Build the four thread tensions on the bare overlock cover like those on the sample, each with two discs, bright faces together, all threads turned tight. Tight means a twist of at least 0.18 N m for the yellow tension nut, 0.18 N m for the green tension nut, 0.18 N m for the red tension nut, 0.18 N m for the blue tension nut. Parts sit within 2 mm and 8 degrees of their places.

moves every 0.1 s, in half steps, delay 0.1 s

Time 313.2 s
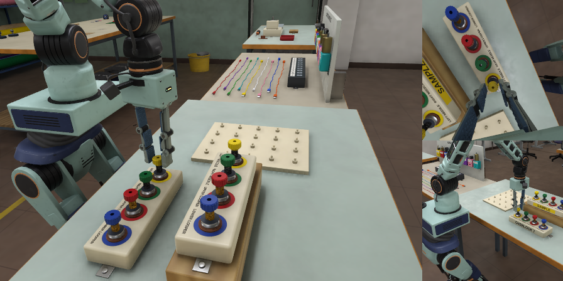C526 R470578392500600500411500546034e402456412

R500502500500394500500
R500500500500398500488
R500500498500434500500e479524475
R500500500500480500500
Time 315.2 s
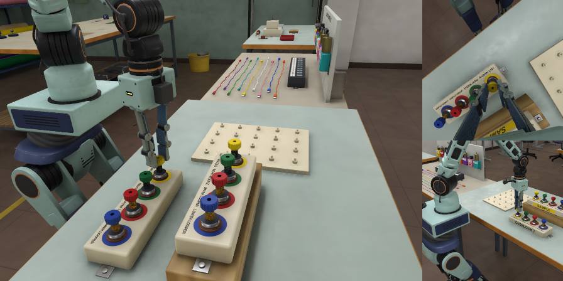C526 R470578392500600500567500574025e415450426

R502500498498610500500
R502500498500610500500
R502500498500608500500
R502500498500610500500e512500512
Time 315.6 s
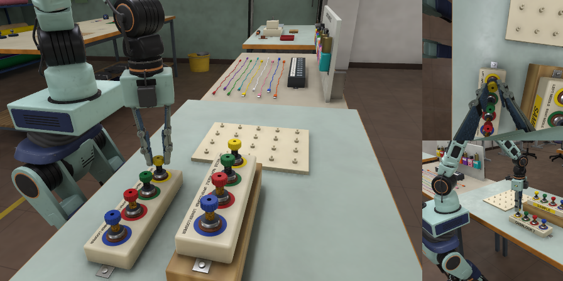C526 R470578392500600500600500501025e418449430

R500500498498608500500
R500500498498610500500
R500500498500610500500
R500500498500610500500
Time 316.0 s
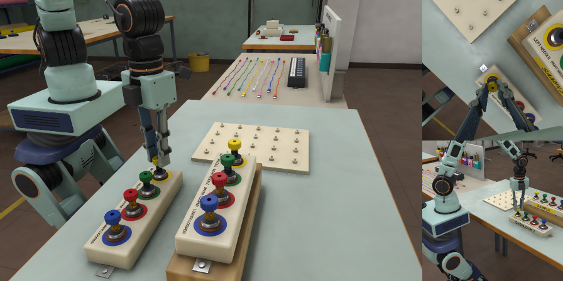C526 R471578392500600500567500426025e421448434

R500500498500610502500
R498500498500608502500e512500508
R498500500500608500500
R498500500500604500500
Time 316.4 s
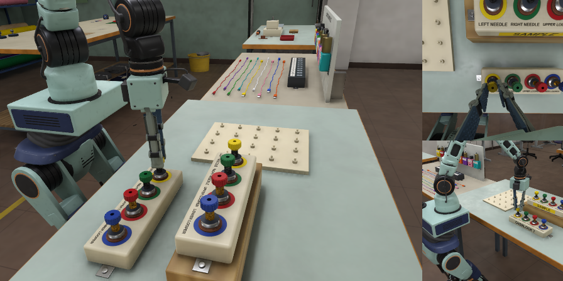C526 R471578392500600500491500400025e425448436

R498500500500564502500
hold
hold
R498500500500500500500
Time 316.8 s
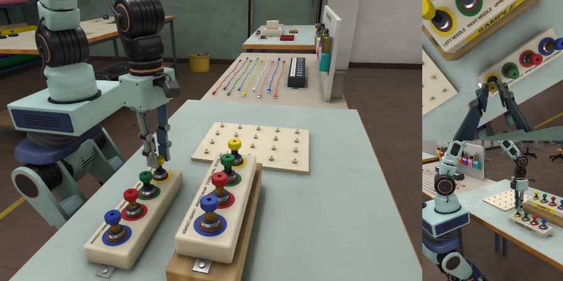C526 R471578392500600500444500417025e426448438

R498500500500500500510
R498502500500496500509
R498502500500484500500
R502502502500448500500
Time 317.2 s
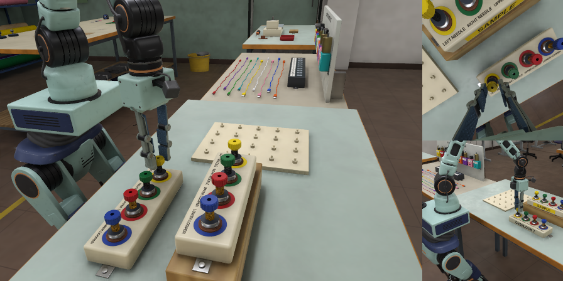C526 R470578392500600500446500416034e426448438

R502500502500412500500
R500500500500396500500e483500485
R500500498500390500500
R500500500500392500500
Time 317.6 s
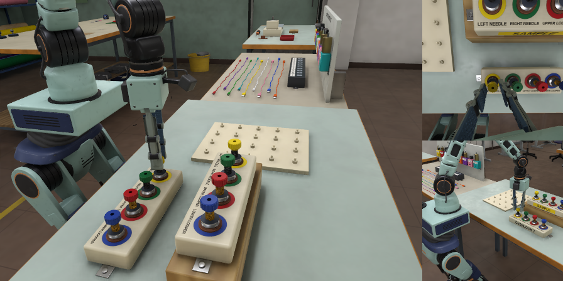C526 R470579392500600500509500400034e424448436

R500500500500392500500
R498500500500392500500
R500500500500392500500
R500500500500392500500e480502481
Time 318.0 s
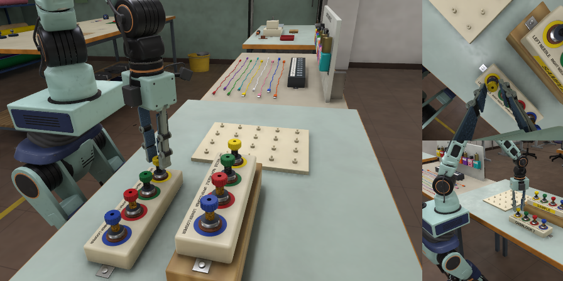C526 R470579392499600500580500440034e422449433

R500500500500392500500
R500500498502390500500
R500500500502392500500
R500500500500394500500
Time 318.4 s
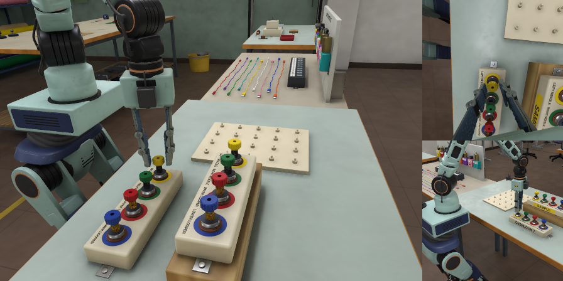C526 R471578392500600500598500518034e418449429

R500500500500390500500
R500500500500390500500e478506478
R500500500500392500500
R500500500500394500500
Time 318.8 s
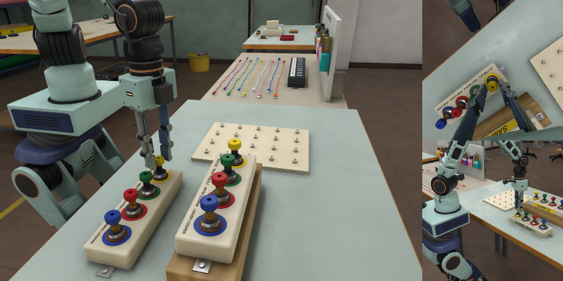C526 R470579392500600500553500585034e414450426

R502500500500392500500
R500500500500390500500
R500500500500392500500e472512470
R500500500500394500500
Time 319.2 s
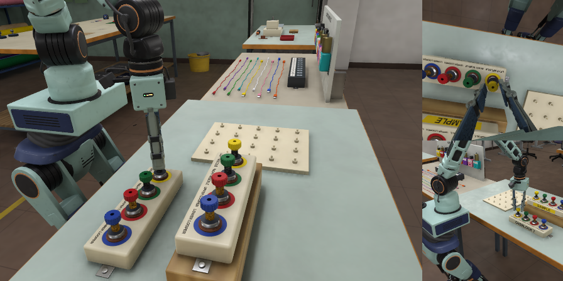C526 R471578392500600500473500596034e410452421

R500500498500394500500
R500500500500392500500
R500500500500392500500e469522465
R500500500500392500500
